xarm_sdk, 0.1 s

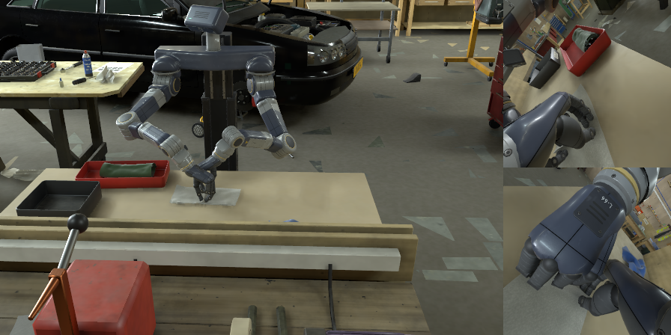R 563 12 837, 13 -1 -99, -3 100 -1, 7, tips 15 34 125, 23 59 126, 6 54 126, -10 40 66, -21 39 59. L 468 7 836, 12 1 -99, -2 100 1, 8, tips 15 -35 124, 23 -62 125, 6 -55 125, -10 -41 66, -21 -39 59. Base. Camera 2213 287 1744, -90 -5 -43, -5 100 -1
right.set_servo_cartesian([563.5, 12.0, 836.9, -179.5, 7.3, -178.2])
right.set_gripper_position(63)
right.move_thumb(14.9, 34.2, 124.9)
right.move_index(23.5, 58.6, 125.6)
right.move_middle(6.4, 54.0, 126.4)
right.move_ring(-9.9, 39.9, 66.0)
right.move_little(-21.1, 39.0, 59.5)
left.set_servo_cartesian([468.1, 6.6, 836.4, 179.4, 6.7, -178.7])
left.set_gripper_position(72)
left.move_thumb(15.1, -35.3, 124.4)
left.move_index(23.3, -62.3, 124.9)
left.move_middle(6.4, -54.6, 125.3)
left.move_ring(-10.1, -40.6, 66.3)
left.move_little(-21.1, -39.5, 59.1)
base.move(0.0, 0.0, 0.0)

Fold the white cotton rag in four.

right.set_servo_cartesian([563.8, 9.8, 834.3, -179.1, 7.2, -178.2])
right.set_gripper_position(0)
right.move_thumb(15.0, 39.5, 124.7)
right.move_index(23.5, 52.6, 125.6)
right.move_middle(6.4, 47.0, 125.4)
right.move_ring(-10.0, 40.1, 65.1)
right.move_little(-20.9, 38.9, 59.5)
left.set_servo_cartesian([468.3, 7.4, 832.8, 179.1, 6.7, -178.8])
left.set_gripper_position(8)
left.move_thumb(15.1, -39.3, 124.4)
left.move_index(23.3, -59.3, 125.9)
left.move_middle(6.4, -49.6, 125.3)
left.move_ring(-10.1, -40.6, 65.9)
left.move_little(-20.7, -39.5, 59.3)
